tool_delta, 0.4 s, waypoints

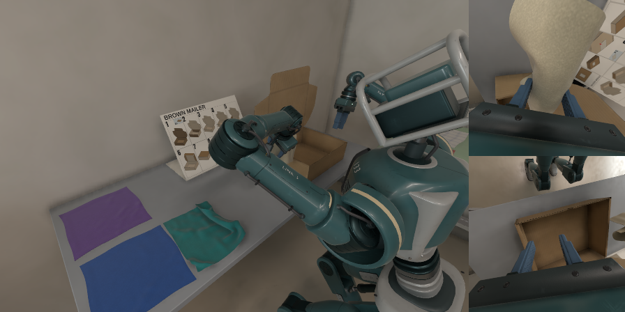R 464 444 986, -23 95 -21, -72 -31 -63, 48. L 148 446 789, -8 83 56, -57 -49 66, 54. Base. Camera 624, -1 52 86, 100 2 0

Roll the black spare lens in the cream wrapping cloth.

R500499500 L499500499500500500496 B503483500
